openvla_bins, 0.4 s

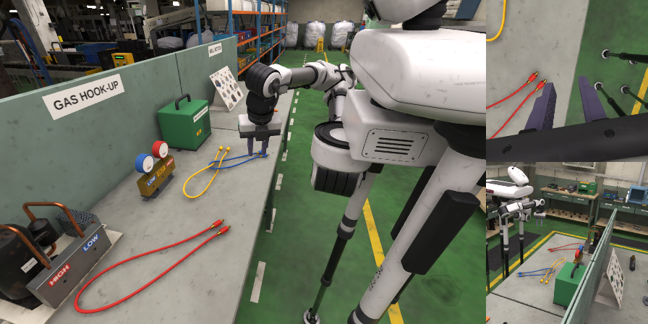R 43 -34 675, -1 69 73, 99 -9 11, 30. Base. Camera 637, -2 -84 -55

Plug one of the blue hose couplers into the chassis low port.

133 117 205 139 174 157 70 128 128 128
